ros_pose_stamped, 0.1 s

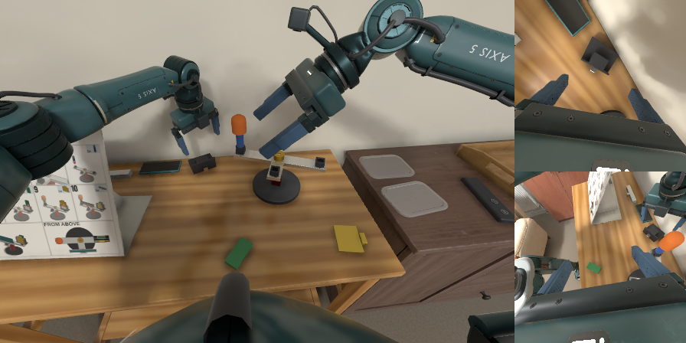R 412 -50 305, 1 74 -67, 100 -1 1, 108. L 645 112 135, 17 -1 -99, 66 -74 12, 110. Base. Head -6 43. Camera 112 -8 488, 73 -7 -68, -10 -100 0
right_pose: {position: {x: 0.4119, y: -0.0504, z: 0.3048}, orientation: {x: -0.648, y: -0.644, z: -0.291, w: 0.283}}
right_gripper: {position: 0.1082}
left_pose: {position: {x: 0.6448, y: 0.1116, z: 0.1354}, orientation: {x: 0.930, y: 0.357, z: 0.079, w: 0.034}}
left_gripper: {position: 0.1100}
base: {forward: 0.0000, left: 0.0000, turn_left: 0.000}
head: {pan: -0.099, tilt: 0.750}

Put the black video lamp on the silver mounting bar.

right_pose: {position: {x: 0.4121, y: -0.0502, z: 0.3049}, orientation: {x: -0.648, y: -0.644, z: -0.291, w: 0.283}}
left_pose: {position: {x: 0.6498, y: 0.1203, z: 0.0867}, orientation: {x: 0.958, y: 0.249, z: 0.141, w: -0.017}}
base: {forward: 0.0000, left: -0.0001, turn_left: 0.000}
head: {pan: -0.097, tilt: 0.750}
